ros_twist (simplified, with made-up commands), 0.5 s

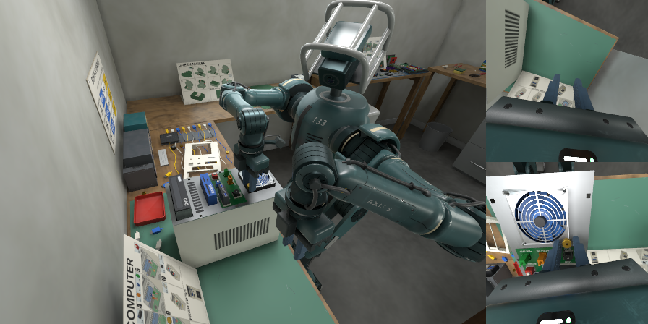R 391 132 273, 0 1 -100, -19 98 1, 23. L 400 390 326, 0 0 -100, -14 99 0, 27. Base. Camera 607 616 759, -30 -74 -60, -93 36 2

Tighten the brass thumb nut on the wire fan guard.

right_twist: {linear: {x: -0.001, y: -0.001, z: 0.000}, angular: {x: -0.01, y: 0.00, z: -0.42}}
right_gripper: {position: 0.011}
left_twist: {linear: {x: 0.000, y: 0.000, z: 0.000}, angular: {x: 0.00, y: 0.00, z: 0.00}}
left_gripper: {position: 0.027}
cmd_vel: {linear: {x: 0.000, y: 0.000}, angular: {z: 0.000}}
